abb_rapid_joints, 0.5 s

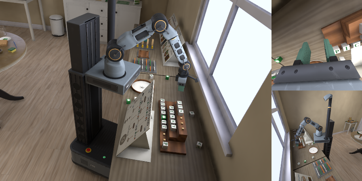R joints -25 46 101 -6 28 27, 506 196 140, 12 0 -99, 5 -100 1, 39. Torso joints 589. Base. Camera 568 -1042 959, -25 76 -60, 92 38 10
MoveAbsJ [-24.9,45.7,100.5,-6.3,27.6,27.5], vmax, fine, tool0;
g_MoveTo 38.6;
Set_torso [589.4];
Set_base [0.0,0.0,0.0];

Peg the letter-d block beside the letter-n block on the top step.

MoveAbsJ [-34.8,54.6,85.3,-1.5,42.1,-22.4], vmax, fine, tool0;
